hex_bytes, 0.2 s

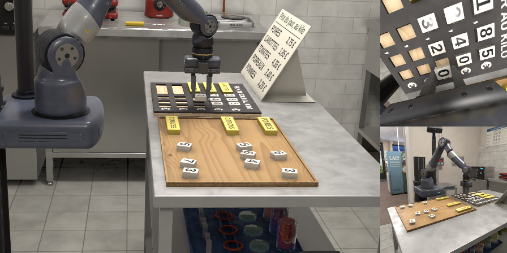R 55 535 1953, 0 100 0, 100 0 8, 35. Base. Camera 594, 1 31 95, 100 -4 0

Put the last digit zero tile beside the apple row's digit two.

84A7F187F7F48017E7C3F800800800
